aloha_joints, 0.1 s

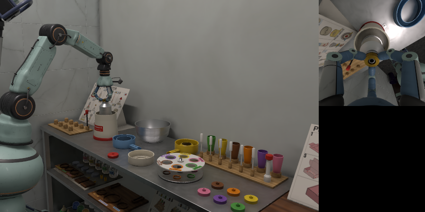R joints -9 17 90 -2 63 169, 486 73 222, 0 0 -100, -94 -35 0, 32, tips 0 -24 132, 21 12 133, -21 12 133. Torso joints 214. Base. Camera -517 -1433 567, 68 71 -20, 72 -69 1
[-0.151, 0.289, 1.576, -0.032, 1.100, 2.949, 0.22, 0.000, -0.024, 0.132, 0.021, 0.012, 0.133, -0.021, 0.012, 0.133, 0.214, 0.000, 0.000, 0.000]

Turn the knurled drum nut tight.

[-0.150, 0.289, 1.575, -0.032, 1.102, 2.948, 0.26, 0.000, -0.027, 0.132, 0.023, 0.013, 0.133, -0.022, 0.012, 0.132, 0.214, 0.000, 0.000, 0.000]
